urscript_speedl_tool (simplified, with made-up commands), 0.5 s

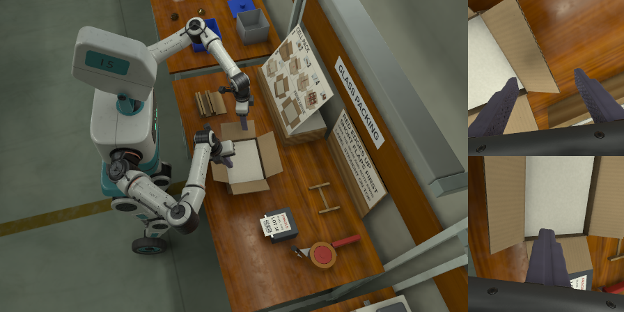R 48 1403 719, 37 92 9, 92 -38 7, 0. L 120 1433 962, 16 99 0, 10 -1 100, 82. Base. Camera 2454, 4 88 47, 100 -5 0

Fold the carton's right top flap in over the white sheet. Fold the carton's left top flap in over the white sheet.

right: speedl(in_tool([-0.212, 0.018, 0.016, 0.28, 0.40, 0.29]), a=5)
right: rq_move(255)
left: speedl(in_tool([-0.001, -0.035, 0.001, -0.07, -0.15, -0.50]), a=5)
left: rq_move(91)
set_base([0.000, 0.000, 0.000])
